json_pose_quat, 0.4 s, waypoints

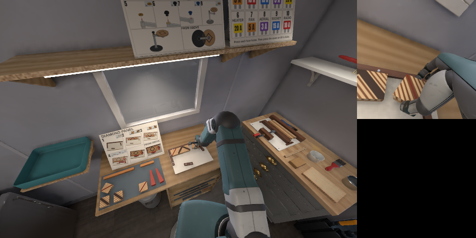R 602 172 75, -6 14 -99, 100 7 -5, 33, tips 15 13 124, 15 79 126, 6 45 62. Base. Camera 19 190 942, 69 15 -70, 21 -98 0
{"arm": {"position": [0.602, 0.172, 0.075], "rotation": [0.070, -0.682, -0.727, -0.029], "gripper": 0.033, "thumb": [0.015, 0.013, 0.124], "index": [0.015, 0.079, 0.126], "middle": [0.006, 0.045, 0.062]}, "base": [0.000, 0.000, 0.000]}

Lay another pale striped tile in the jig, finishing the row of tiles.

{"arm": {"position": [0.603, 0.174, 0.063], "rotation": [0.070, -0.682, -0.727, -0.030], "gripper": 0.018, "thumb": [0.016, 0.023, 0.123], "index": [0.016, 0.068, 0.125]}}
